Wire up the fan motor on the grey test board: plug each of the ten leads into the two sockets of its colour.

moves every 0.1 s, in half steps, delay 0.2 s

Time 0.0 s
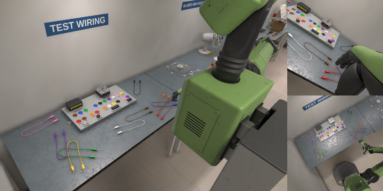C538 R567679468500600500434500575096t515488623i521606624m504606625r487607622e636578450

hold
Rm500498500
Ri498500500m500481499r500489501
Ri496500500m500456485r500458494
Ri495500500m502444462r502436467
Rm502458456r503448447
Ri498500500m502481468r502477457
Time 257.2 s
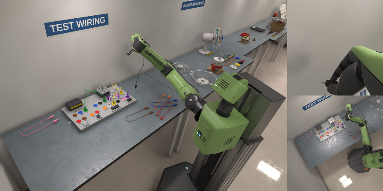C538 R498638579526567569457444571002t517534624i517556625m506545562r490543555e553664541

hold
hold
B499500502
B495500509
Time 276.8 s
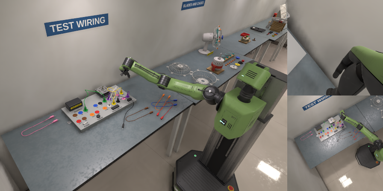C538 R480703578532587537431495572015t515526624i515567625m507544575r490540566e550686536

R433490463522474543500
R434494457519470540500
R440496452516466537500
R443494447510464535500
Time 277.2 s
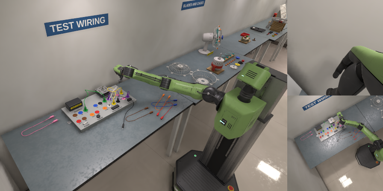C538 R464701572497582557428458556015t515526624i515567625m507544575r490540566e554691540

R448490444504462532500
R453488439502460527500
R458488436500458525500
R465494434497458520500
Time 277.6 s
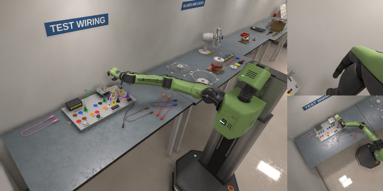C538 R450699560461573556429437532015t515526624i515567625m507544575r490540566e558691545

R474500432494460515500
R480506431491462512500
R484508430487462509500
R490508432486462507500
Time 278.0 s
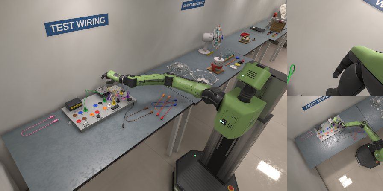C538 R443698545436567538432428513015t515526624i515567625m507544575r490540566e560688548

R496506433487462503500
R502504433487462501500
R504502433485462501500
R508502434484462498500
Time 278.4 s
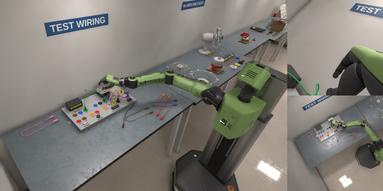C538 R441700529426567511433426500015t515526624i515567625m507544575r490540566e561685550

R513500437484464496500
R520498437483464494500
R524498438483464492500
R529500441484464488500
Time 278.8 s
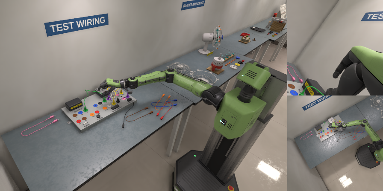C538 R443700513428568483433426490015t515526624i515567625m507544575r490540566e562681551

R532500444483464485500
R536500445483466484500
R542502448484466482500
R547504450483466477500
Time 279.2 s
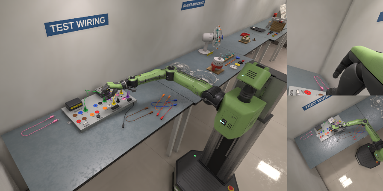C538 R450700499443570456430431481015t515526624i515567625m507544575r490540566e561676551

R553510453484468473500
R561518455483468467500
R568526459481468460500
R567536471482474454500
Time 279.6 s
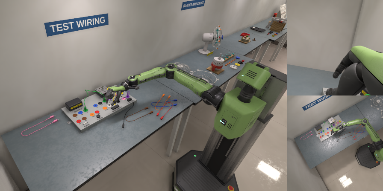C538 R462702487470571436425441470015t515526624i515567625m507544575r490540566e561671550

R562548484484482449500
R550562504487492445500
R537570524489504444500
R523564532492512449500
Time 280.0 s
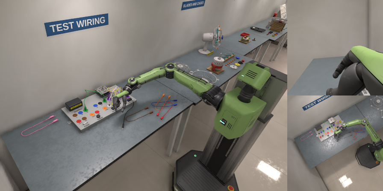C538 R477711481507565425413467463015t515526624i515567625m507544575r490540566e560670550

R510550533494516457500
R504530524496514468500
R501514513497510481500
R501506504500504492500
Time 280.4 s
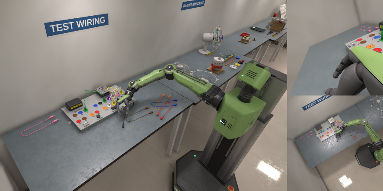C538 R482724488522555419404498473015t515526624i515567625m507544575r490540566e560672550

hold
hold
R500498500500500500500
hold
R500490500e500490500
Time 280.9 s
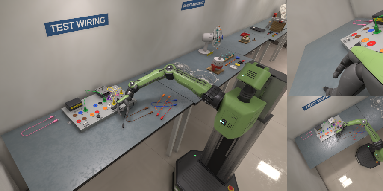C538 R483725489523553418403504476015t515526624i515567625m507544575r490540566e560672550

R500478498e500478500
R500472498e500474500
R500482498e500482500
R500494500
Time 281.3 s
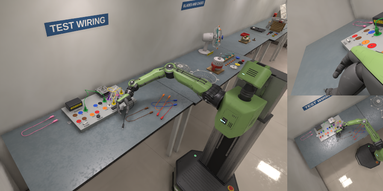C538 R482721489523552418403504476015t515526624i515567625m507544575r490540566e560670550

hold
hold
hold
R501512488504504501500
R502526474506508500500
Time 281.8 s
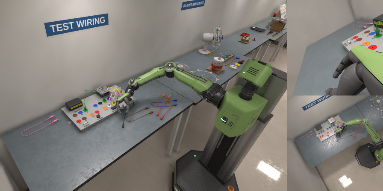C538 R482720489523553418403504476015t515526624i515567625m507544575r490540566e560668550

R503534464510512500500
R503538462512516503500
R504536468514518503500
R504530476512516503500
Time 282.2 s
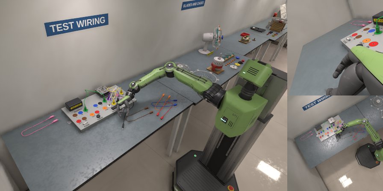C538 R483725484518556419402505481015t515526624i515567625m507544575r490540566e560667550

R502524482512516503500
R501520486512516503500
R503518488512516503500
R504518491512516503500
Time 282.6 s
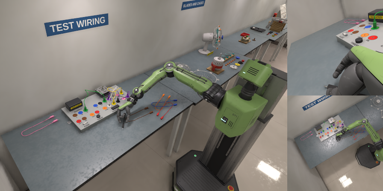C538 R483732479507564423400504494015t515526624i515567625m507544575r490540566e559667549

R504514493509514504500
R503510495507510504500
R502506499506506501500
R500504498504504501500
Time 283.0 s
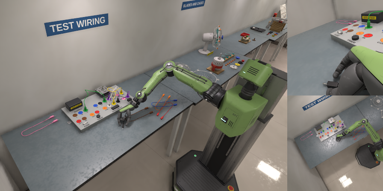C538 R483736477497570428400501506015t515526624i515567625m507544575r490540566e558665548

hold
hold
hold
hold
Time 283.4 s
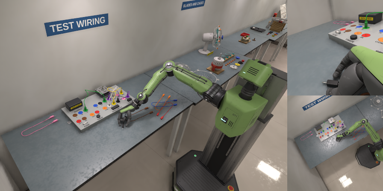C538 R483737477493572431400500509014t516526624i515567625m507544575r490540566e558664547

Rt499504500i500496500
Rt499505500i500495500
Ri500495500
Rt499505500i500495500
Rt499505500i500495500
Rt499505500i500495500
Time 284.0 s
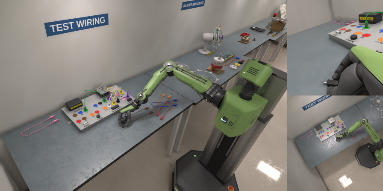C538 R483737476494572431400500509009t516529625i515563625m507544575r490540566e558664547

Rt499506500i501494500
Rt499506499i501494500
Rt499503499i500498499
Rt500513495i502489495m500500498r500500498
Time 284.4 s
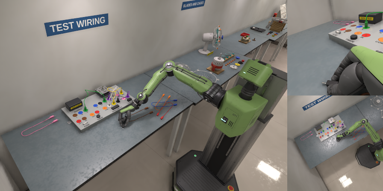C538 R483737476493572431400500509003t516533625i516558626m507544575r490540566e558664547

Rt501523491i504479490m500500497r500500497
Ri504480492
Rt500513496i502488496m500500497r500500497
Rt501512496m500500497r500500497
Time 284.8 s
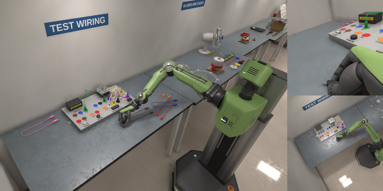C538 R483737476493572431400500509000t516535624i516556625m507544572r490540564e558664547

Ri497487494m500500497
Rt502512496i500487495m500500497r500500497
hold
Rt502512496m500500497r500501497
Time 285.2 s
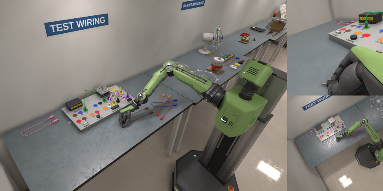C538 R483737476493572431400500509000t515535624i517557626m507544569r490540561e558664547

hold
Rm500500497r500501498
R500496500500496502500
R498488500499490506500m500501497r500501498
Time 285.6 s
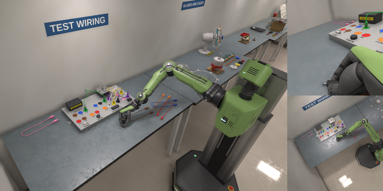C538 R483737477493572431400500509000t516535624i516557626m507544566r490541558e558664547

R493474496499482512500
R488460491504472524500
R484452490512470534500
R479452493522474543500
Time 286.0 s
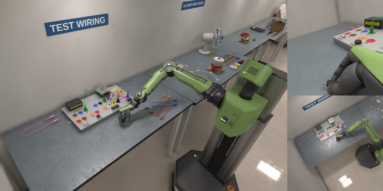C538 R482733476496571430400493499001t516535624i516557626m507545563r490542556e559665549

R475456494530482546500r500501500
R472462497534490547500t502515495i503484494
R473464502536496546500t502518494i503482493
R473466508537502542500t502516495i503484494
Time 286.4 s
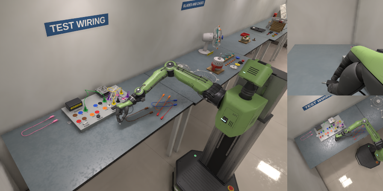C538 R477724475482580443409464478001t516535624i516557625m507545563r490543555e560666549

R474468512537506540500t502513496i502487495
R477470517538508538500t502512496
R480472524537512534500
R483472527535514531500
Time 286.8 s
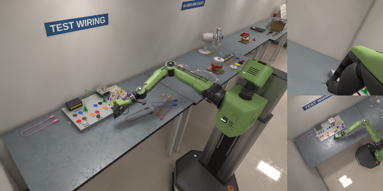C538 R470717478455583467423445466001t516535624i516557626m507545563r490543555e560665550

R484470531536516530500
R484470539537520526500
R483470545537522524500
R479470552536524521500
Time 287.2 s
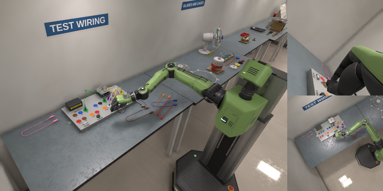C538 R465710486434575497433439458001t517535624i516556625m507545563r490543555e561669551

R474474553531526516500t500514496i502486495
R471478551526524511500t501517494i503484493
R464482547521522505500t501520493i503481492
R455482547518522502500t502522491i504478490
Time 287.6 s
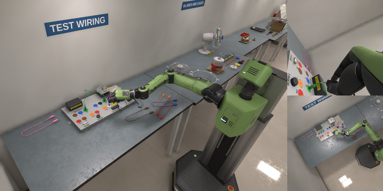C538 R460704498427563527433441455001t517535625i516556625m507545563r490543555e563682551

R452488546517522496500t502525490i505476489
R447494547517522490500t502527488i505474487
R447502547516520485500
R452510546515518479500
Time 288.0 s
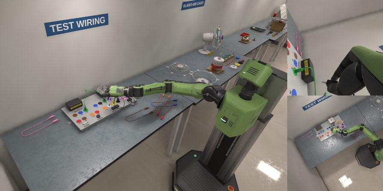C538 R450701509434559547425448460000t517535624i516556625m507545563r490543555e560699541

R456524543515514473500t502526489
R465542535514510466500
R475554525513506466500
R484558515510502467500
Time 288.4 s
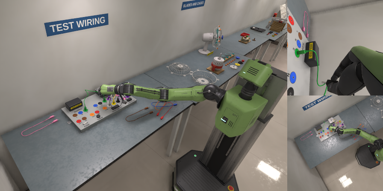C538 R440706518452563561412467465000t517536624i517556625m507545563r490543555e551706524

R492556506505502472500
R498546501503500480500
R500530500501500488500t501519493i503480491
R500512500t500511496i502487495
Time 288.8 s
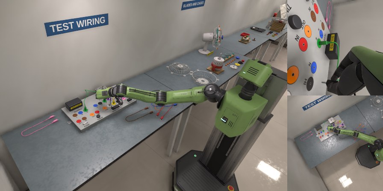C538 R437719521469569565407490466000t517536624i517556625m507545563r490543556e545704512

R500502500500500498500i501487495
hold
Rt501513496
hold
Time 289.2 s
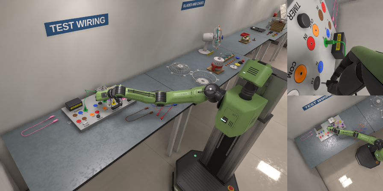C538 R437722521471570566406494465001t516535624i517556625m507545563r490543555e544703509

R500502502
R499508504
R499510504
R498510501
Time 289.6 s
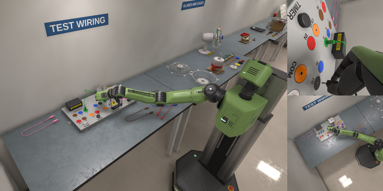C538 R437722521471570566406494466001t516534624i516556625m507545563r490543555e544703509

R500508500
R500508500
R500508500502498500500
R500508498
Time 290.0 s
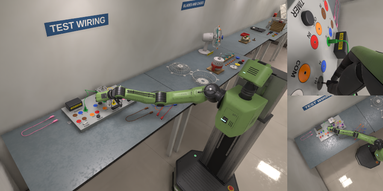C538 R437725521471570566406494465001t516534624i516556625m507545563r490543555e544704509

R500506498500500500500
R500506500
hold
Rt502514496i502486495
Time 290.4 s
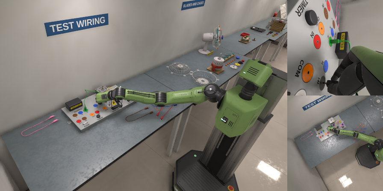C538 R437726521471569566407494465001t516534624i516556625m507545563r490543555e545704510

Rt503517494i503484493
Rt503520493i503481492
Rt503522491i504479490
R500504500502498500500t504526489i505475488
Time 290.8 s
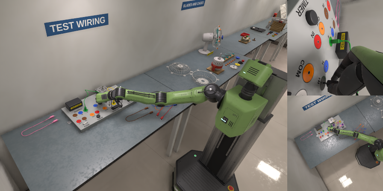C538 R437726521471569566407494465001t516535624i516556625m507545563r490543555e545705510

R500504498504496501500t504527488i505474487
R500506498504496499500t504527489
R500510500504496499500
R502514500504496499500
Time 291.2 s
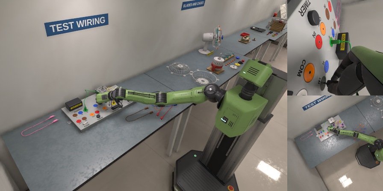C538 R437726521469568566407494463000t516535624i516556625m507545563r490543555e545705510

R502516500
R501516502
R501520502
R501522504
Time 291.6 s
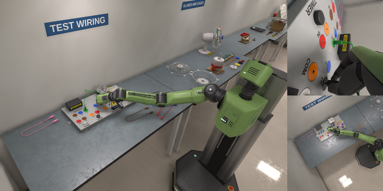C538 R437727521467566567408495461000t515536624i517556625m507545563r490543555e546706510

R503522505
R505522505
R505516503
R504516501t506525490
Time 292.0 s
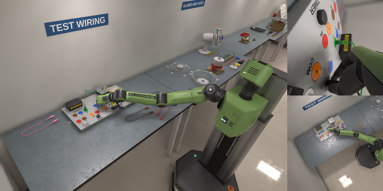C538 R438729521467566567408494461000t515536624i516557625m507545563r490543555e546707511

R502516500
R500516500
hold
hold
R502520500
